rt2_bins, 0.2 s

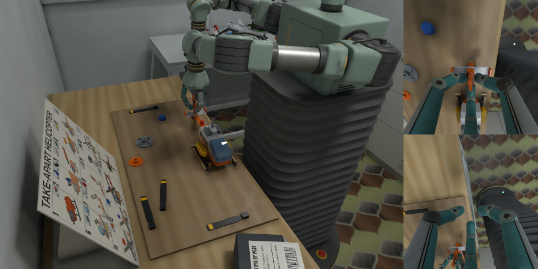R 285 -415 159, 1 0 -100, -78 63 0, 29, tips 0 -23 147, 20 11 146, -19 11 147. L 384 -178 103, 0 -2 -100, -87 -49 1, 13, tips 0 15 146, 13 -8 146, -12 -6 147. Base. Camera 734 745 686, -31 -75 -58, -93 37 2

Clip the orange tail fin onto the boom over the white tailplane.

0 128 128 128 128 128 128 203 128 128 128 128 128 128 128 128 128 128 128 127 128 128 128 255 128 128 128 128 128 128 128 128 128 128 128 128
